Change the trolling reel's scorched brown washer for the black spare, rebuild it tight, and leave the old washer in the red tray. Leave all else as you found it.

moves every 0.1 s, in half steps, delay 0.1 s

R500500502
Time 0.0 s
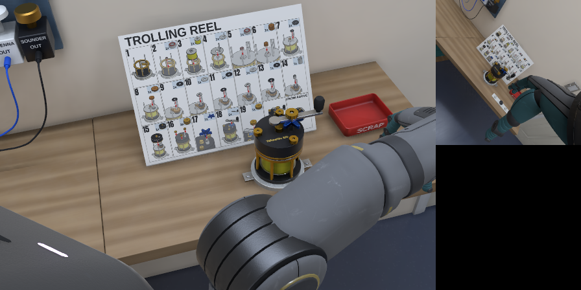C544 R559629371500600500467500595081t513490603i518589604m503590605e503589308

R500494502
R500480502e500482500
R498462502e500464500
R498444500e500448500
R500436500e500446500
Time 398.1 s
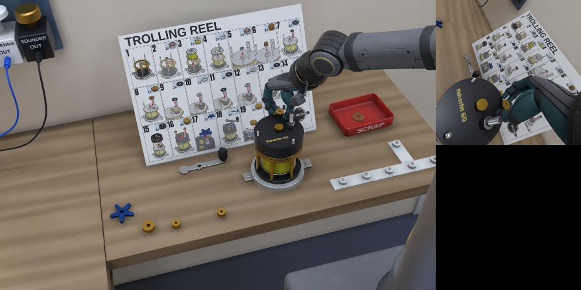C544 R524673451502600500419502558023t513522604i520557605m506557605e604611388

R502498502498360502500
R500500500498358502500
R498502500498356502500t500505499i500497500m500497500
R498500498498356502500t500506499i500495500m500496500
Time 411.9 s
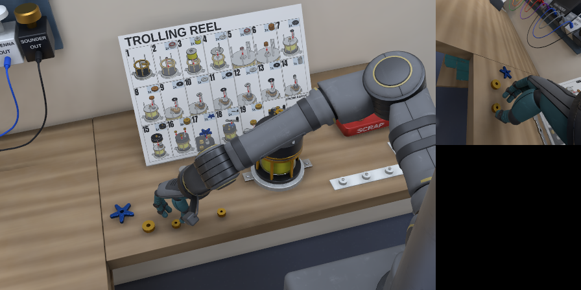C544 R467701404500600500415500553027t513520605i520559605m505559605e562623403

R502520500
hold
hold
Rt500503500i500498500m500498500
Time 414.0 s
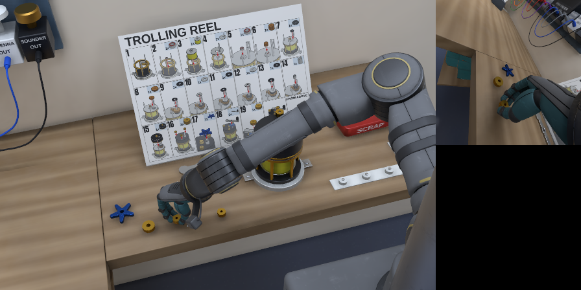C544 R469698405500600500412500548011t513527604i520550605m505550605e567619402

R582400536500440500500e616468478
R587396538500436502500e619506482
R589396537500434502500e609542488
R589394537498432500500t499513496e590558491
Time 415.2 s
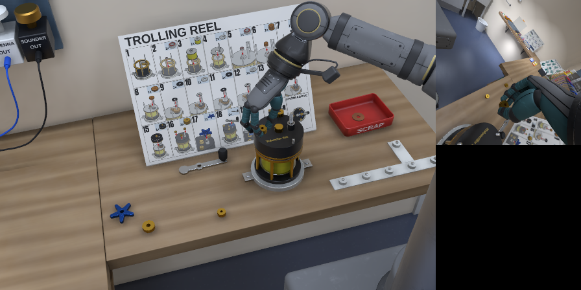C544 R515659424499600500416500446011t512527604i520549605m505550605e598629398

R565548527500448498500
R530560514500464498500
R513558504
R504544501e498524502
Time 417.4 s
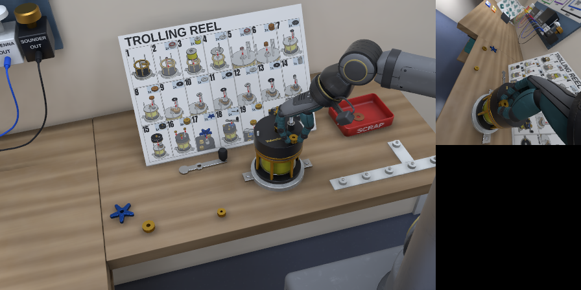C544 R529672430502600499412502548010t513527604i521550605m505549605e618618378

R500502500502626502500e443370472
R500502500502628502500
R500502502502632502500
R500500502502638502500e392436534
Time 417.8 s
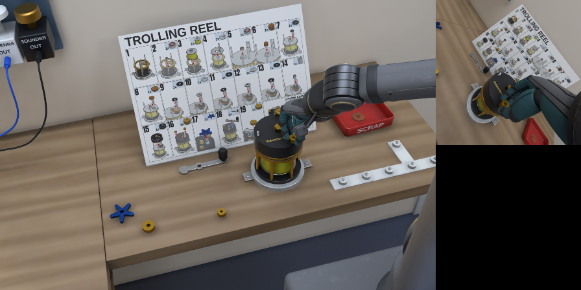C544 R529672429501600499468501595010t512527604i521549605m505550605e607598376

R503500504502642500500
R503500504502644500500e379480557
R500500502502644500500
R500500502500644500500e392520559
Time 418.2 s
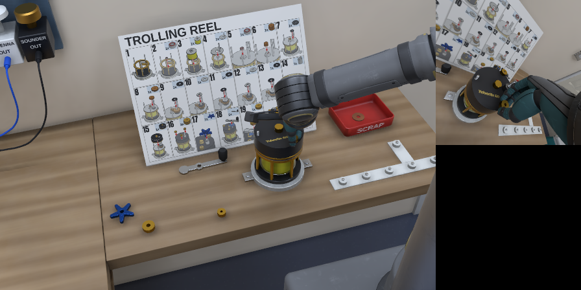C544 R529672430500600500538501592010t512526604i520549604m504549604e592593382

R500500502500644498500
R502502500498644498500
R502502500497642496500e404518523
R500500498498618498500e418504504
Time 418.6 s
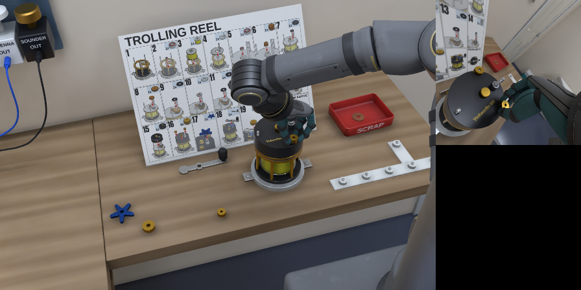C544 R529672430499600500597501524010t511526604i520548604m504549604e571598392

R500498498500576498500e440494493
R500496498500510500500t502507498i499497499m500497499e468474475
R500498500498442500500t500499500i500499500m500499500e493454456
R500498500498392500500i500501500m500501500
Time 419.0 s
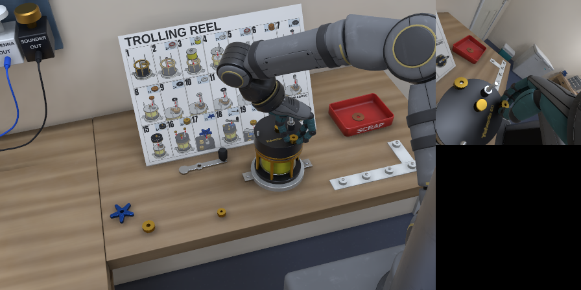C544 R529672430500600500600500498011t511526604i520549605m504550605e564596390

R500498500500366500500t499498500m500501499e538434432
R500498500500360500500t500498500i500502499m500502499
R500498500500358500500t500497500i500503500m500502500
R502500498500358500500t500497500i500503500m500503500e550444405
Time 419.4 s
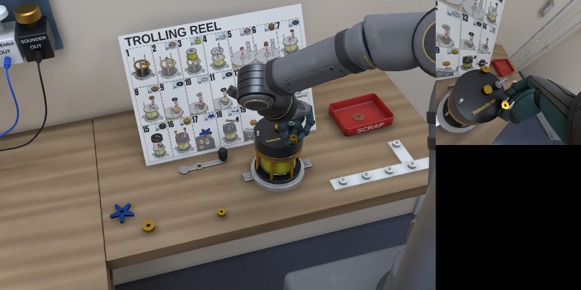C544 R528672430500600500568500574016t511523604i521551604m504552604e570583376

R502500498500358500500m500502500
R502500498500358500500t501500500i500503500m500503500e548468418
R502502498498358500500m501502500
R502502500498364502500i500503501e615530499
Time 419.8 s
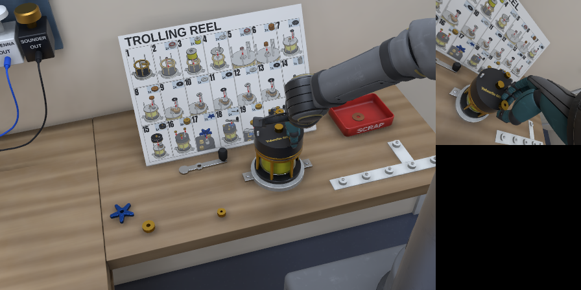C544 R529672429501600499492501600020t512522604i521554604m504554604e579577362

R496498503501370504500m501502501
R493494509501378504500m501505501
R499494508501382504500m501503501
R503496504500380502500m501501500
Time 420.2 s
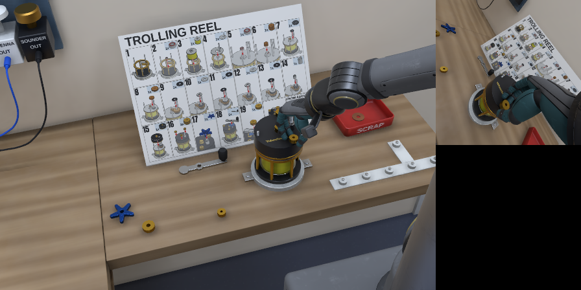C544 R528672430501600500427501569022t512522604i521556605m505557605e607594370

R502500502500372502500
R500500500500364500500t501500500e522672582
R498502500498358500500
R500502500498356500500t501501500i499498500m500499500
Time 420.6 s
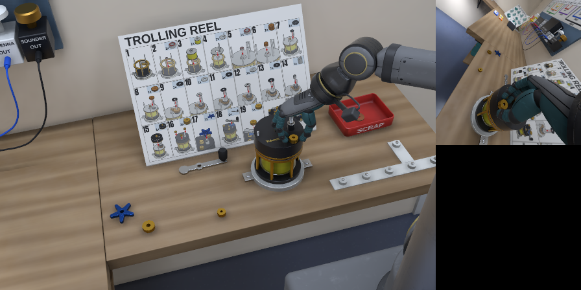C544 R529672430501600500400501500022t513522604i521556605m506557605e615624384

R498502500498356500500t500505500i499494500m500495500
R500500500500358500500e397534578
R498498500500390500500i500494500m500495500
R500498500500434500500t500504500i500499500m500495500
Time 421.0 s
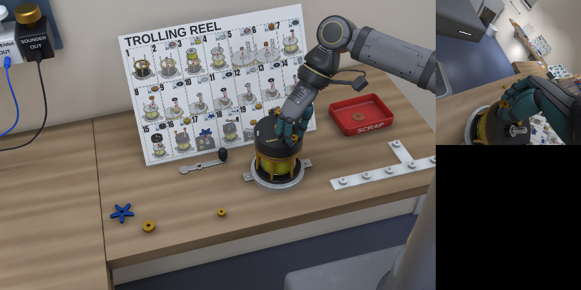C544 R529672430499600500430499428014t513526604i520552606m506553605e601632397

Rt500503499i500497499m500499499
Rt500509497i499495498m499497498
Rt501512496i499493498m499496498
Rt500509497i499495498m500497498
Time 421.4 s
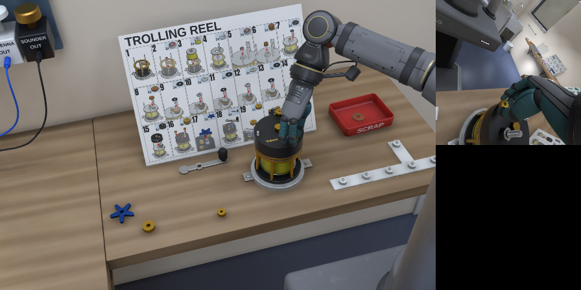C544 R529672430500600500439499421012t513527604i520551606m505551605e598632398

R500498500500514500500t500509497i499494498m500496498
R500498500500556500500
R500498500500600498500m500496499e579490450
R500498500500630498500
R500498502500640500500t501510497i499494498
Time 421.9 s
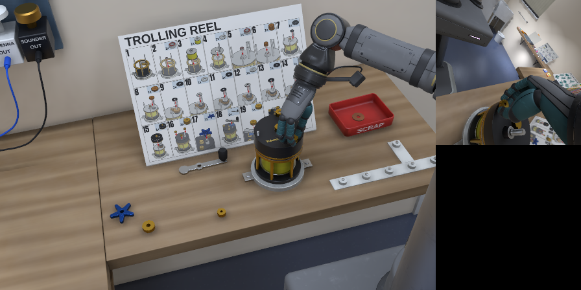C544 R529672430501600500416501446011t513527604i520551605m505551605e608630392

R500498502500642502500t501512497i499493498m500495498e572420412
R500498502500642502500t501514496i498492498m499494498
R500498500500636502500e498350417
R500498500502630502500i498492497
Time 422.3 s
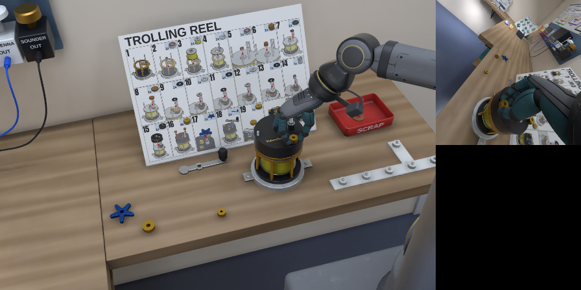C544 R529672430501600499403502526011t513527604i520550606m505551605e616612378

R498500500502620502500
R498500500500616502500e332316418
R500502500500616502500
R500500502500624502500t502512496i499494498m501496498
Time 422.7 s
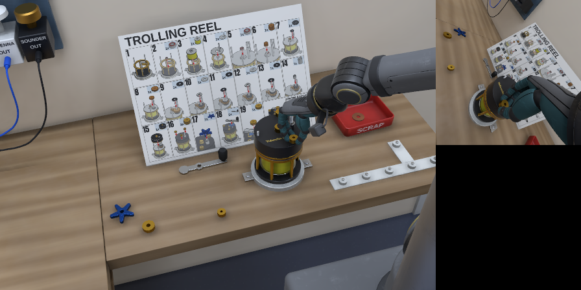C544 R529672430501600499443501582010t512527604i520550605m505550605e592582365

R501498504502632502500t503513496m501495498e372460481
R501496504502640502500t504514496i498493498
R503496506502644502500t505513496
R503498504500646500500m499493496e460544597
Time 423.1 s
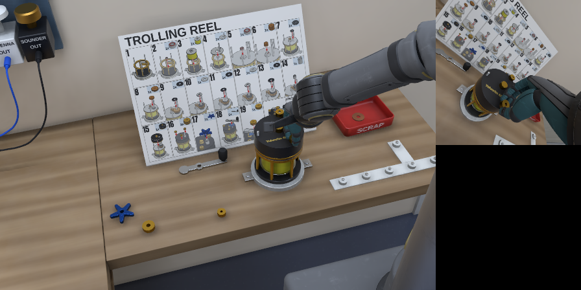C544 R528672430499600500515500599011t511527604i520549605m506551605e574578365

R502500502500646498500
R502500500497644496500
R502500500497644496500t505516495i499494498m499495498e446568587
R502500500498644498500
